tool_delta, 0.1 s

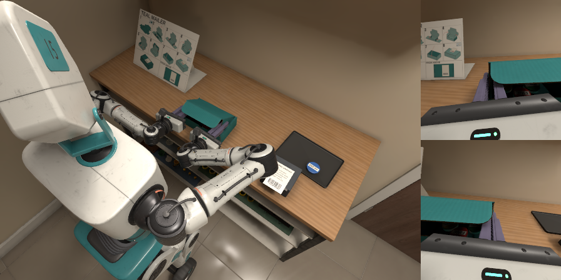R 45 810 630, 59 23 78, 79 5 -61, 2. L -112 809 740, 53 23 81, 84 -6 -53, 13. Base. Camera 1701, -2 83 56, 100 2 0

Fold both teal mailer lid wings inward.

R500500500500500500498 L499501496500500500500
